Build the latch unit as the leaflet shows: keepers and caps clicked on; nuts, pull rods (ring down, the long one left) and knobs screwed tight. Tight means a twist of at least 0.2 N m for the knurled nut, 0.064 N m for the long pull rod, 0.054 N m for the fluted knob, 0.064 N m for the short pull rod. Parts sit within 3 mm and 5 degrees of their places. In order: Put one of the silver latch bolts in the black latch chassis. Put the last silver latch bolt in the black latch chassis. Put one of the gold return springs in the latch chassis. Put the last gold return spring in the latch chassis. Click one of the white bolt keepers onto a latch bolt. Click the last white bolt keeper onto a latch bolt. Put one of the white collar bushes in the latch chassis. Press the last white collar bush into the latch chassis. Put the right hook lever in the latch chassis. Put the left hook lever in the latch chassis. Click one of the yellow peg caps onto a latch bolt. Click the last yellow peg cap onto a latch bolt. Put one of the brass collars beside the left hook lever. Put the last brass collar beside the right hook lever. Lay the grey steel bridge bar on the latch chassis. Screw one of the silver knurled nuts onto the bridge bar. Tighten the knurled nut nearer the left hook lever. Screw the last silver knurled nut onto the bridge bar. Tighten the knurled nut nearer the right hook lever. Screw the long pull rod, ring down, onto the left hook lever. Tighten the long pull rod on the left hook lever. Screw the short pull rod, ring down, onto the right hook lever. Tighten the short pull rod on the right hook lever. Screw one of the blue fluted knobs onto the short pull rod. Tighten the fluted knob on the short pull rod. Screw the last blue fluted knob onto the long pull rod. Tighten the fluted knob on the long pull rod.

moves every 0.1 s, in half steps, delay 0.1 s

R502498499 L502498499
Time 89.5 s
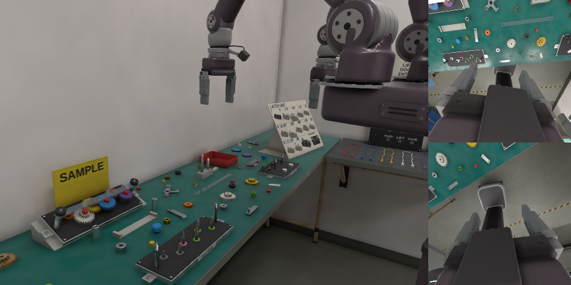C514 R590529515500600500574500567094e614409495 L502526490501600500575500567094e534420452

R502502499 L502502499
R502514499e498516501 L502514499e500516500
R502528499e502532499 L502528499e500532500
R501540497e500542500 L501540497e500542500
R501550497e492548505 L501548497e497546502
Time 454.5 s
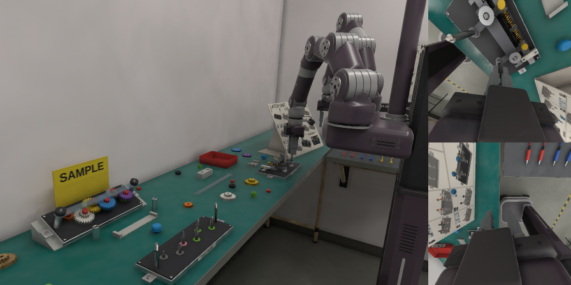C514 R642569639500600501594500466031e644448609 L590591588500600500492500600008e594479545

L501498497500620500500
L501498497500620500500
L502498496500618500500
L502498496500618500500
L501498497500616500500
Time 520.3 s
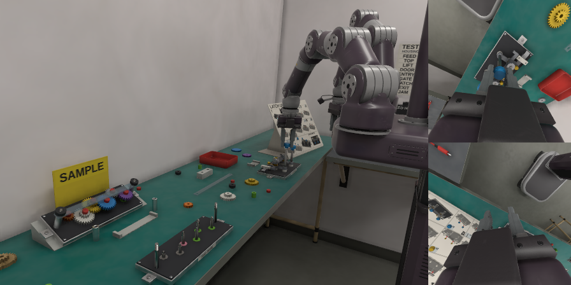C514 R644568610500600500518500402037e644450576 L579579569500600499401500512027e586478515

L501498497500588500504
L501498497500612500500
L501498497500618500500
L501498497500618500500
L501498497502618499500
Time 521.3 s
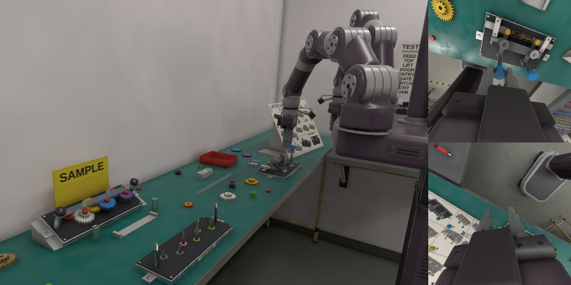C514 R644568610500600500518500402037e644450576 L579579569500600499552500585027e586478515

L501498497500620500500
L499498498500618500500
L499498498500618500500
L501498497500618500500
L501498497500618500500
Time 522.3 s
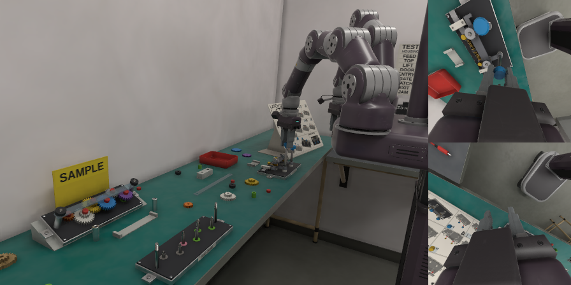C514 R644568610500600500518500402037e644450576 L579579569500600499534499406027e586478516

L502498496500618500500
L501498497502618499500
L501498497502618499500
L501498497500618500500
L501498497500616500500
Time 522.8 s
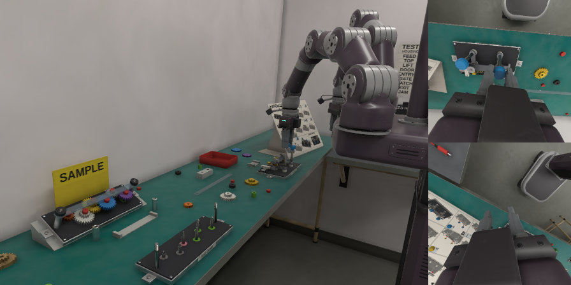C514 R644569610500600500518500402037e644450576 L579579569500600499430500428027e586478515

L501498497500578500500
L501498497500532500500
hold
hold
L501498497500498500514
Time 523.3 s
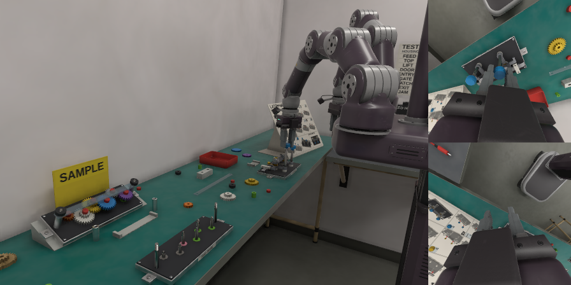C514 R644569610500600500518500402037e644450576 L579579569500600499405500467027e586478516

L501498497500500500510
hold
hold
L501498497502496499500
L501498497502458499500
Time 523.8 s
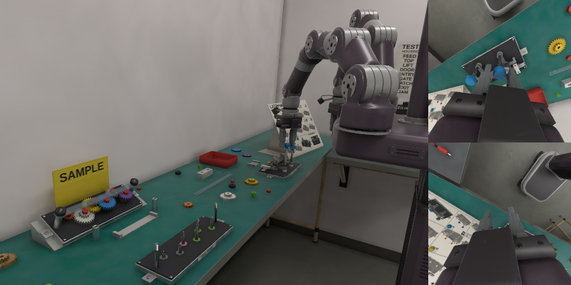C514 R644569610500600500518500402037e644450576 L579579569500600499406500467037e586478516

L501498497501412502500
L501498497500388500500
L502498496500382500500
L501498497500382500500
L501498497500382500500
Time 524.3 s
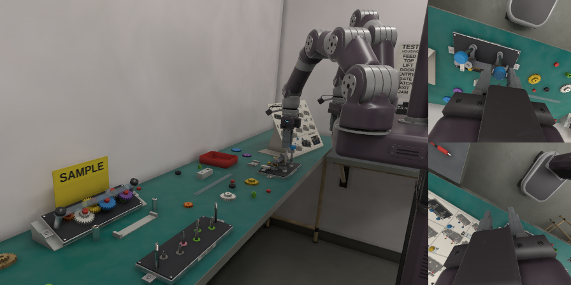C514 R644569610500600500518500402037e644450576 L579579569500600500465500406037e586477515

L501498497500382500500
L501498497500382500500
L501498497500382500500
L501498497500382500500
L501498497500382500500
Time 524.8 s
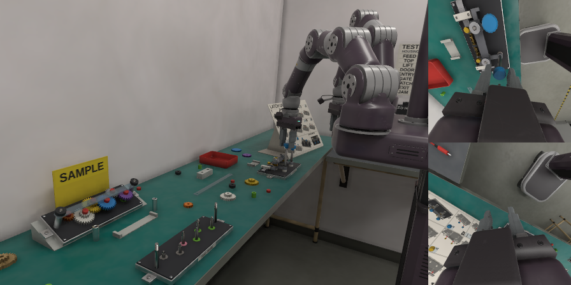C514 R644569610500600500518500402037e644450576 L579579569500600500569500427037e586477515

L501498497500382500500
L501498497500382500500
L501498497500382500500
L502498499502382499500
L502498499502382499500
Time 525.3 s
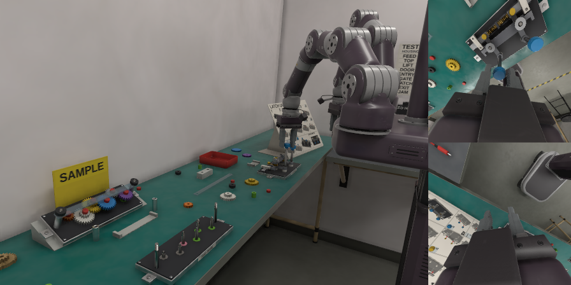C514 R644569610500600500518500402037e644450576 L579579569500600499595500530037e586478516

L501498497500382500500
L501498497500382500500
L501498497502382499500
L501498497502382499500
L501498497500382500500
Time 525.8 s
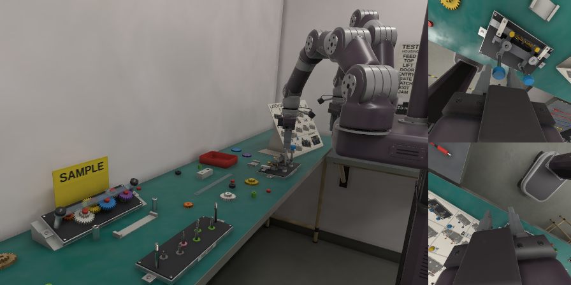C514 R644569610500600500518500402037e644450576 L579579569500600500514500599037e586478516

L501498497500382500500
L501498497500382500500
L501498497500382500500
L501498497500382500500
L501498497500386500500
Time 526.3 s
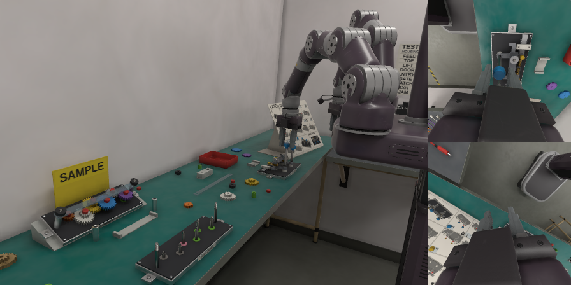C514 R644569610500600500518500402037e644450576 L579579569500600499417501556037e586478516

L501498497501422502500
L501498497501470502500
hold
L501498497500500500500
hold
L501498497500500500495
hold
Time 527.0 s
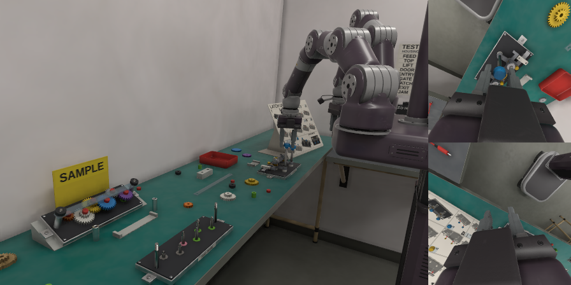C514 R644569610500600500518500402037e644450576 L579579569500600499401500513037e586478516

L501498497502500499495
hold
L501498497500500500495
hold
L501498497500504500495
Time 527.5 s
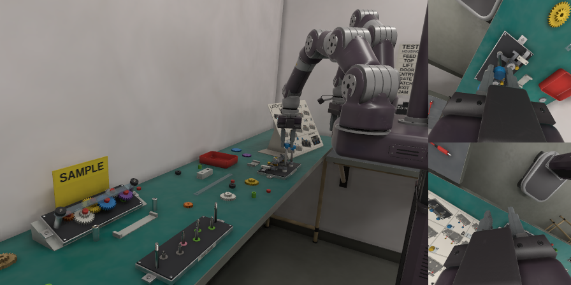C514 R644569610500600500518500402037e644450576 L579579569500600499401500513027e586478516

L501498497500540500500
L501498497500588500504
L501498497500612500500
L501498497500616500500
L501498497500618500500
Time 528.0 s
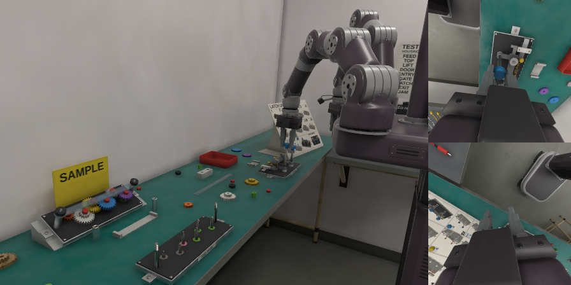C514 R644569610500600500518500402037e644450576 L579579569500600499422501563027e586478516

L501498497502620499500
L501498497502618499500
L501498497500618500500
L501498497500618500500
L502498499500618500500
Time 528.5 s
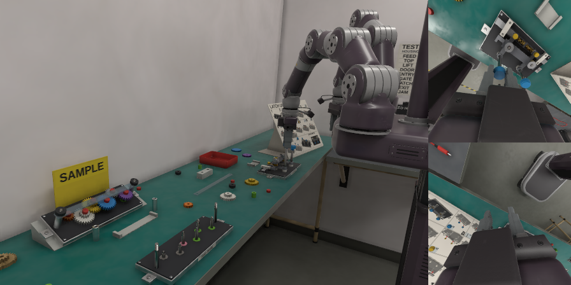C514 R644569610500600500518500402037e644450576 L579579568500600499522501597027e586478516

L501498497500618500500
L501498497500618500500
L501498497500618500500
L501498497500618500500
L501498497502618499500
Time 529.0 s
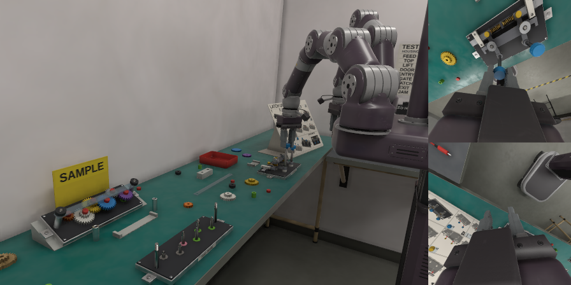C514 R644569610500600500518500402037e644450576 L579579569500600499597500523027e586478516

L501498497502618499500
L501498497500618500500
L501498497500618500500
L501498497500618500500
L501498497500618500500
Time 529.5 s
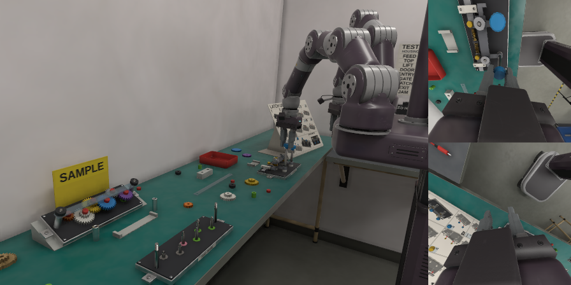C514 R644569610500600500518500402037e644450576 L579579569500600499563499423027e586478516

L501498497500618500500
L501498497502618499500
L501498497502618499500
L501498497500618500500
L501498497500618500500
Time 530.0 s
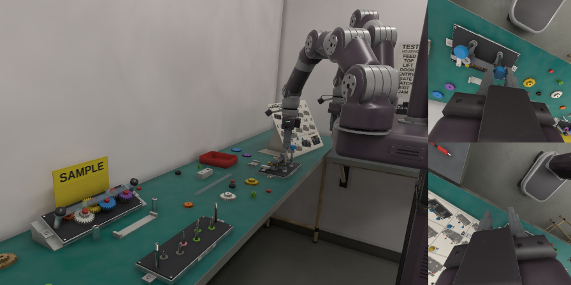C514 R644569610500600500518500402037e644450576 L579579569500600499458499409027e586478516

L501498497500616500500
L501498497502578499500
L501498497502532499500
hold
hold
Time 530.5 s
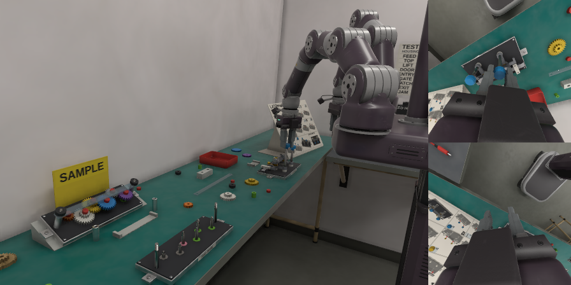C514 R644569610500600500518500402037e644450576 L579579569500600499406500467027e585478516

L502498499500498500514
L502498499500500500510
L501498497500496500500
L501498497500460500500
L501498497500414500500
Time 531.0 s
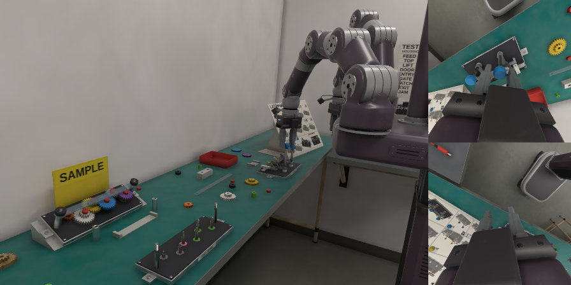C514 R644569610500600500518500402037e644450576 L579579569500600499406500466037e586478516

L501498497501388502500
L502498496501382502500
L502498496500382500500
L501498497500382500500
L499498498500382500500
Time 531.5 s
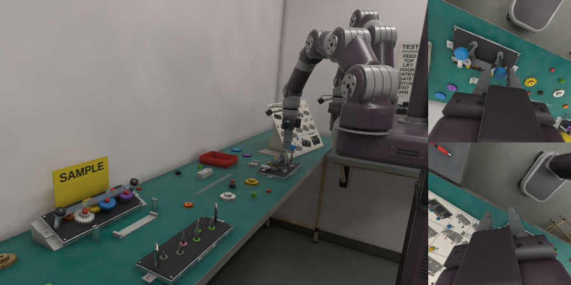C514 R644569610500600500518500402037e644450576 L579579569500600500465500406037e586478516

L501498497500382500500
L501498497500382500500
L501498497500380500500
L501498497500380500500
L501498497500382500500
